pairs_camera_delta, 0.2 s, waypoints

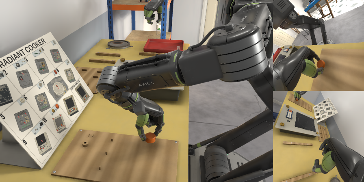R 93 -350 1300, -1 88 47, -68 34 -65, 22, tips 17 21 107, 17 72 107, 7 43 74, -10 41 66, -21 39 60. L 39 130 739, 1 88 48, -87 24 -43, 14, tips 15 -27 124, 16 -68 125, 7 -44 70, -10 -40 62, -21 -39 55. Base. Camera 506, 0 -88 -47

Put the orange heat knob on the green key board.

R: position x=+0 y=+0 z=+1 thumb thumb_x=-1 thumb_y=+0 thumb_z=+0 index index_x=+0 index_y=+0 index_z=+0 middle middle_x=+0 middle_y=+0 middle_z=+0 ring ring_x=+0 ring_y=+0 ring_z=+0 little little_x=+1 little_y=+0 little_z=-1 | L: position x=+12 y=-33 z=+31 rotation rx=+0.1 ry=+6.0 rz=+3.2 grip=-13 thumb thumb_x=+1 thumb_y=-12 thumb_z=-3 index index_x=+1 index_y=+10 index_z=-3 middle middle_x=+0 middle_y=+0 middle_z=-2 ring ring_x=+0 ring_y=+0 ring_z=-3 little little_x=+0 little_y=+0 little_z=-1 | base forward=+0 left=+0 turn_left=+0.0
